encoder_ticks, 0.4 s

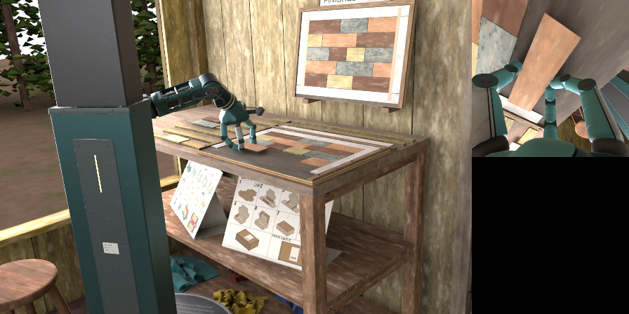R joints 61 -14 118 23 -61 148, 269 -241 23, 11 -8 -99, -84 52 -14, 34, tips 0 -60 154, 7 4 145, -7 4 145. Torso joints 719. Base. Camera -1157 -704 452, 91 31 -29, 30 -95 -8
2737,1886,3390,2313,1349,3730,34,0,-60,154,7,4,145,-7,4,145,719,0,0,2048

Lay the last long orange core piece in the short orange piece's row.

2734,1887,3387,2309,1348,3732,33,0,-65,153,6,4,145,-6,4,145,719,0,0,2048
